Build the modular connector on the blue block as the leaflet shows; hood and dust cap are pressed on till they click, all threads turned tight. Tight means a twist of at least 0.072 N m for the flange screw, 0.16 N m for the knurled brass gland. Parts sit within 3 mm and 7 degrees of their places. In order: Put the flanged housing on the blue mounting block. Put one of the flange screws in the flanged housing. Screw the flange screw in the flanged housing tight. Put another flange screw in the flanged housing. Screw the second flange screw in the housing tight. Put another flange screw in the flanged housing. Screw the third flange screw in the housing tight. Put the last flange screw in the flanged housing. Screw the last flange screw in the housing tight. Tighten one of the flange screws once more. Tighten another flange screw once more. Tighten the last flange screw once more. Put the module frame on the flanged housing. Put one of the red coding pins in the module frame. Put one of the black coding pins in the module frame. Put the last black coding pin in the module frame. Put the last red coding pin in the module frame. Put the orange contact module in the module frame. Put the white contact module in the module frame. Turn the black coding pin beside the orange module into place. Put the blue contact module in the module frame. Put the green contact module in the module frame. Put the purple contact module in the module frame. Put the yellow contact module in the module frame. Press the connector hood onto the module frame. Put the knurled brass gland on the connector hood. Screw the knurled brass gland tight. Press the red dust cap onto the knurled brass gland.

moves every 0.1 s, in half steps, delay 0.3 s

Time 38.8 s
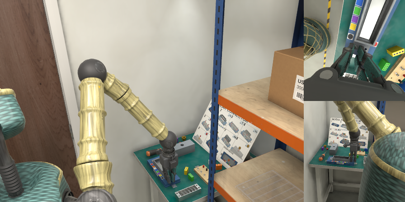C525 R509743528500600500590500544012e433593514

R513498479e522496499
R516498498e515504506
R507500518e498512510
R493500527e483512508
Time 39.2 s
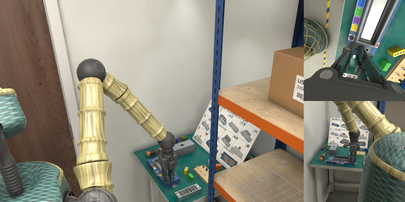C525 R509744525501600501590499543012e435591513

R485500520e478504501
R482500501e485496494
R491500479e502490490
R502500468e517488492
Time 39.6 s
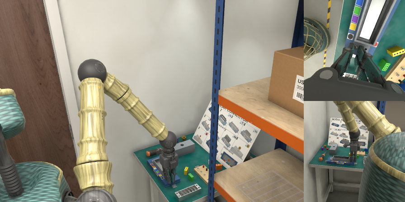C525 R509743528500600500590500544012e433593514

R502500475e515492495
Re504498500
hold
hold
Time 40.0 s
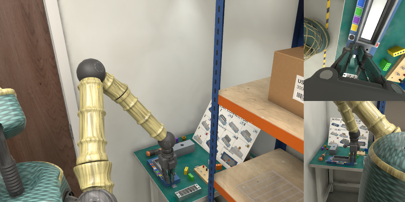C525 R509744525501600501590499543013e435591513

R504500502
R514500508
R507500520
R493500527
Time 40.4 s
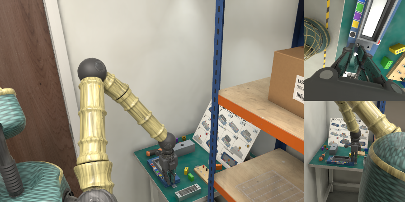C525 R509744524501600501590499543012e435591513

R485500520
R483500499
R491500479e499492491
R504498469e516492494
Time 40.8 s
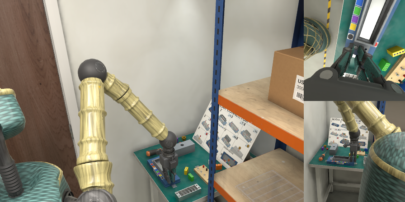C525 R509744528500600500590500544012e433593514

R513500479e520498500
R515500500e515506506
R507498520e499510508
R493500527e483510508
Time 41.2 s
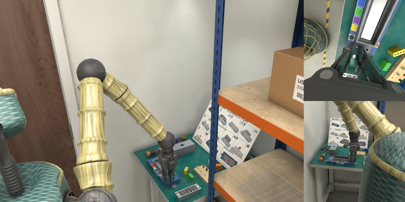C525 R509744525501600501590499543013e434591513

R486500518e480504502
R483500499e484496496
R491500479e501490492
R504500471e517490492
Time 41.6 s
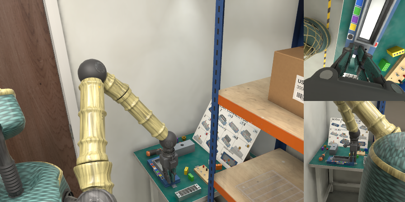C525 R509744528500600500590500544012e433593514

R513500479e520496498
R516498498e515506506
R507498520e498510510
R492500529e483512508
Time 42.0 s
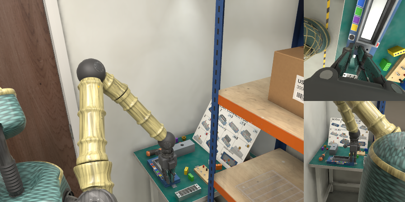C525 R509744525501600501590499543012e435591513

R485500520e480506502
R483500499e485496494
R491500479e502490490
R504498471e518490493
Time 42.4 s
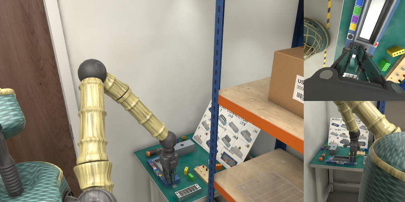C525 R509744528500600500590500544012e432593515

R513498479e522496499
R516498498e517504505
R507500518e499512508
R493500527e483512508
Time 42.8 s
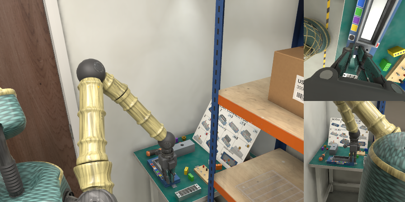C525 R509744525501600501590499543012e435591513

R485500520e478504501
R482500501e484496496
R491500479e501490492
R504500471e518488493
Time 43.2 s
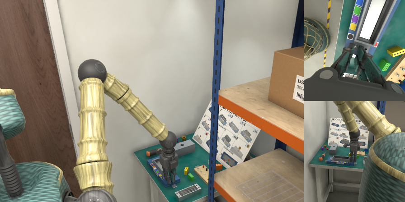C525 R509744528500600500590500544012e432593514

R513500479e522496499
R516498498e515506506
R507498518e498512510
R493500527e482512507
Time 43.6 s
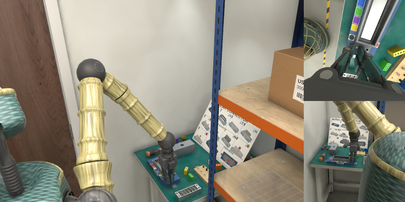C525 R509744525501600501590499543012e435591513

R480500517e477504499
R475500498e480494491
R486500477e498488490
R497500466e515488491
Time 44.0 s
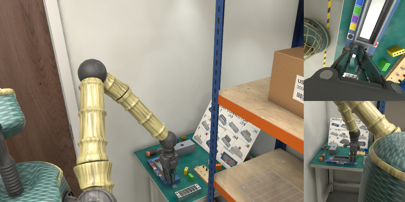C525 R509744528500600500590500544012e432593514

R495498470e516492494
R491498481e505498498
R497498492e505504504
R505498498e508506508
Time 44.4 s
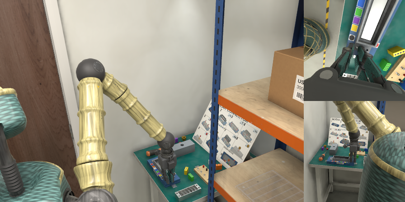C525 R509744525502600501590498543014e434591513

R504500500e508506506
R502500501e504502502
Re502502501
hold
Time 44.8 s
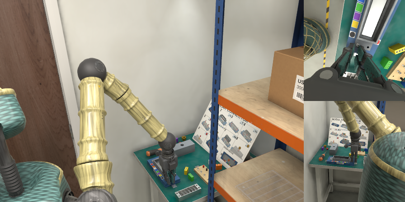C525 R509744524501600501590499543012e434591513

R500496500500500500506
R502480501
R508464501
R535462504
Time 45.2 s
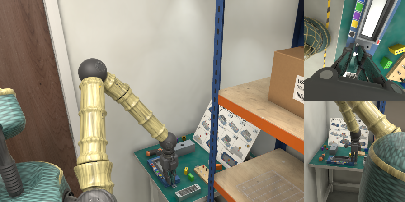C525 R510744524500600500590500543012e435592513

R566472508e534504508
R592486513e559516519
R606496517e576522521
R609496515e581526519
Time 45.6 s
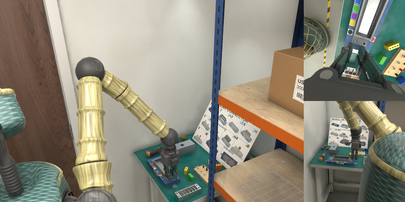C525 R515737525501600500590499543018e436590512

R610496516e581528519
R610500516e582530517
R602510515e580534516
R571530511e565536516
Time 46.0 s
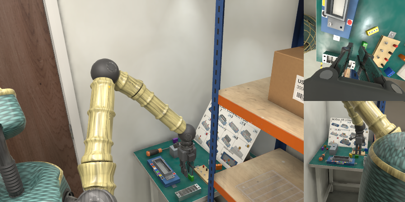C525 R538735528500600500590500543018e454595517

R539544506e548532514
R513542501e530524511
R500530500e517514507
R498518499e509508504
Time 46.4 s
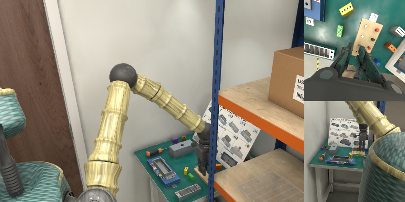C525 R557740531500600500590500543018e468603520

R498508499e504504502
hold
hold
hold
